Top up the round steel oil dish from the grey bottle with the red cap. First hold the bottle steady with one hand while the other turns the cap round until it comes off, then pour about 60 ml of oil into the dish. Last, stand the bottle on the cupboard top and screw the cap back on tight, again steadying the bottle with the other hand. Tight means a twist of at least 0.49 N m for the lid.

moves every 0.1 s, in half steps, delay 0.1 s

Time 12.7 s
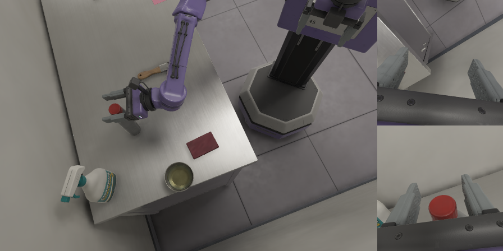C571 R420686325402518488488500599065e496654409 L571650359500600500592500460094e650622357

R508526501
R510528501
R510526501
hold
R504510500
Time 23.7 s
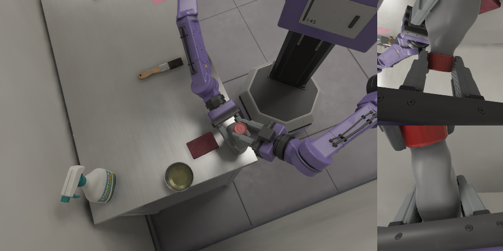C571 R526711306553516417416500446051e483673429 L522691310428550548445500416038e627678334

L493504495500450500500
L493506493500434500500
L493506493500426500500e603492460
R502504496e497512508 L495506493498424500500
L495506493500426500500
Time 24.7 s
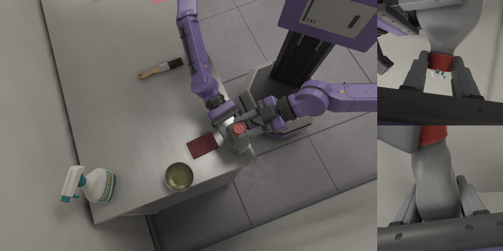C571 R526711306553516417415500447051e483674429 L521691309419550468536499407038e649660328

L499508490502430500500
L499508490502430500500
L501508490500428500500
L501508490500430500500e414486548
L501508492500440500500
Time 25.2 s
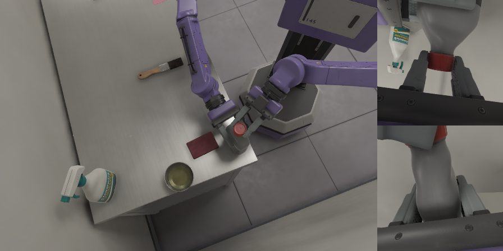C571 R526711306553516416415501447051e483675429 L522690308445550433578500437038e635653337

L501508492502454500500
L501508494502472500500
L501508494502486500512
hold
L499506494500500500500
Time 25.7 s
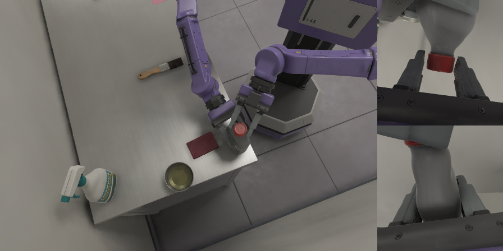C571 R526711306553517417415500447051e483674429 L522691307461550423589500455050e626653342

hold
L500498500500504500500
L500500500500518500500
L498500500500538500500
L496502502500562500500e581514447
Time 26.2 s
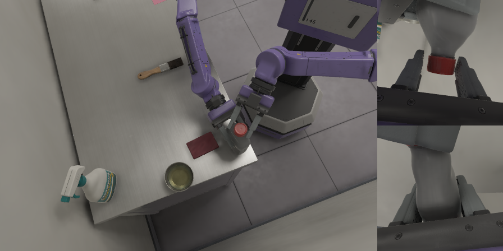C571 R526711306553516417416500446051e483674429 L522691307454550426585500447050e630652340

L496502504502580500500
L495500506502590500500
L497500506502594500500e590542452
L497498506500588502500
L497496506500582504500e546568467
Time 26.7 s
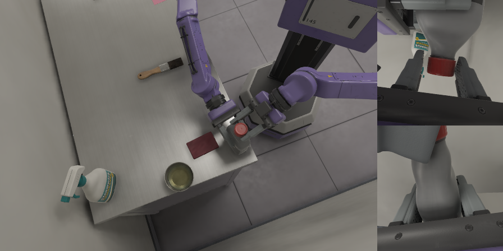C571 R526711306553517417415500447051e483674429 L521692309421552467539500408050e648659329

L498494504500578504500e521592472
L498496504502580502500
L500498504502584502500
L499498506502588502500
L501498508502588504500
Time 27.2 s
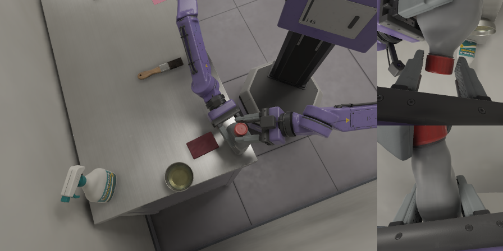C571 R526711306553517417415500447051e483674429 L521691309416552516481500402050e645678326

L501498508502576504500
L501500508502560504500
L501502506500536502500
L502502504498516500460
L502502502498504500460
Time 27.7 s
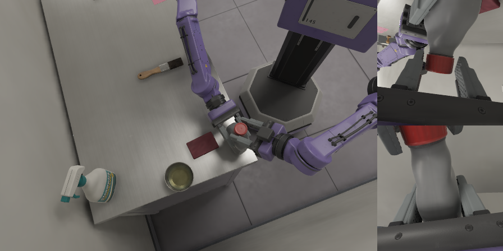C571 R526711306553516417416500446051e483674429 L521691311428550549444500417047e626678336

L502500498500500500460
L500500498500500500490
L498500498500496498490
L498500498500484498490
Re500500498 L498500496500468498500e575524456
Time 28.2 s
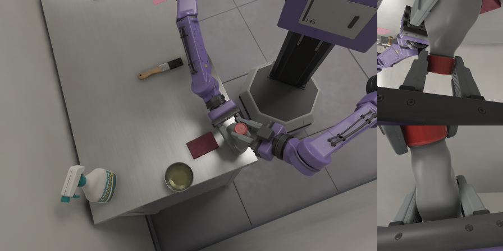C571 R526711306553516417416501446051e483674429 L521691311427550547446500416038e627678334

L501500494500450500500
L501500494500440500500
L501500494500432500500e594480467
L501500494500430500500
L501500494500430500500
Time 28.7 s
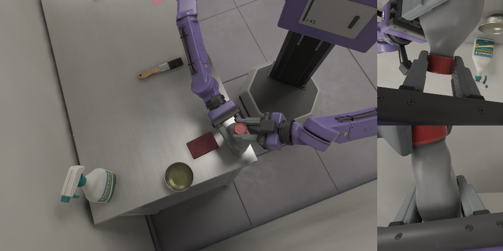C571 R526711306553516417416500447051e483675429 L521691310414550511487500401038e647678326

L501502494500432498500e529388511
L503502494502432498500
L503502494502432498500e482394534
L505502494502430500500
L505502494502430500500
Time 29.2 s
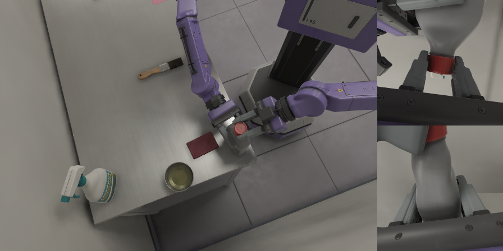C571 R526711306553516417416500446051e482675429 L521691309419550468537499407038e648655330

L505502493502428500500
L503502494502430500500
L503502494502428500500e420480549
L505502494502432500500
L504502496502442500500
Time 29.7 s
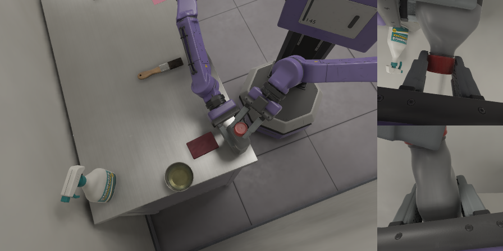C571 R526711306553515417416500446051e482675429 L522691307446550432578500438038e634648340

L504502498502456500500
L502502500500474500500
hold
hold
hold
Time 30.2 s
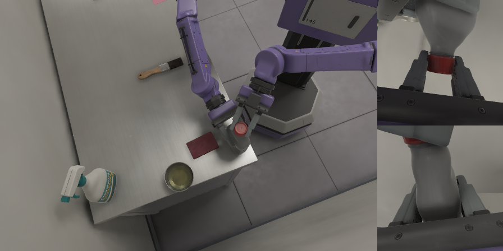C571 R526711306553516417416500446051e483675429 L522691307461550423589500455038e626647346

L498502502502500500512
L498502502
hold
hold
L500500498500504500500
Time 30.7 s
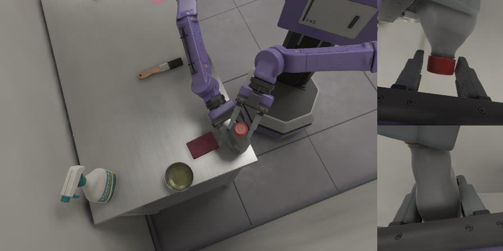C571 R526711306553516417416500446051e483674429 L522691307461550423589500455050e626648346

L498500500500520500500
L496502500500540500500e555506458
L496502502500564500500
L496502502500582500500
L496500504500592500500
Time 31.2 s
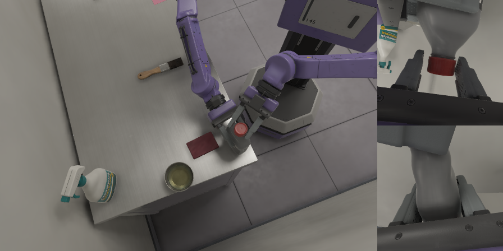C571 R526711306553516417416500446051e483674429 L521692308439551439571500430050e637649337

L497500508500594500500
L497498508500586502500e562530465
L497496506500576502500e544554465
L496494504500570504500
L496496502500574502500
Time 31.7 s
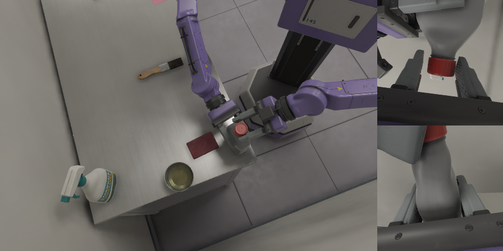C571 R526711306553516417415500447051e483674429 L521691309416551484519499402050e650658329

L498498502502580502500
L502500502502588502500
L501500506502590502500
L501500508502580504500
L501500508502564504500
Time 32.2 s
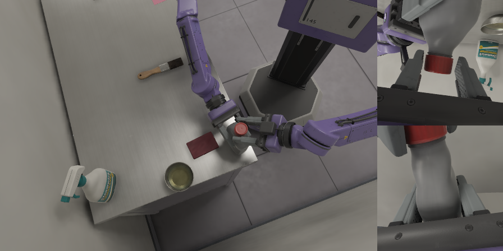C571 R526711306553517417415500447051e483674429 L521691310421551535459500409050e637678329

L501502506500540502500
L502500504500520500460
L500500502500506500460
L500500500500500500490
L500500500500500500490
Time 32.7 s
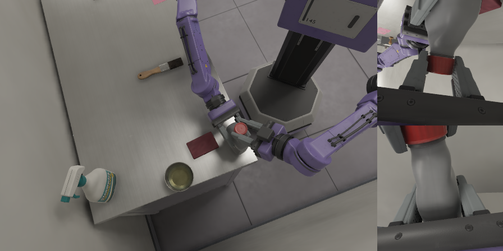C571 R526711306553517417416500447051e483674429 L521691311428550549444500417038e626677335

L498500500500498500490
L498500498500486498500
L496500496500472498500e569520462
L499500494500454500500
L501500494500442500500
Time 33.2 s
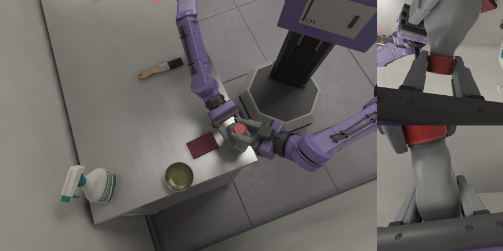C571 R526711306553516417415501447051e483674429 L521691310423550539456500410038e635679330

L499500494500432500500
L499500494500430500500
L499502494500430500500
L500502496500432500500e526374521
L500502496500436500500
